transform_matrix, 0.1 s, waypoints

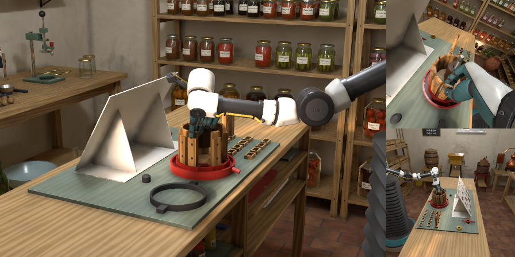R 635 -288 153, 29 -12 -95, -36 -93 1, 8, tips 15 34 124, 24 57 126, 7 57 126, -10 43 56, -22 41 51. Base. Camera 473 1258 639, 10 -95 -29, -99 -11 0
matrix: 0.887 -0.363 0.286 0.635 -0.343 -0.932 -0.121 -0.288 0.310 0.009 -0.951 0.153; gripper: 0.008; thumb: 0.015 0.034 0.124; index: 0.024 0.057 0.126; middle: 0.007 0.057 0.126; ring: -0.010 0.043 0.056; little: -0.022 0.041 0.051
base: 0.000 0.000 0.000

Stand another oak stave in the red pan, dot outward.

matrix: 0.887 -0.363 0.286 0.635 -0.343 -0.932 -0.121 -0.288 0.310 0.010 -0.951 0.156; gripper: 0.013; thumb: 0.016 0.031 0.124; index: 0.024 0.060 0.126; middle: 0.007 0.061 0.126; ring: -0.010 0.042 0.056; little: -0.021 0.041 0.052
base: 0.000 0.001 -0.001
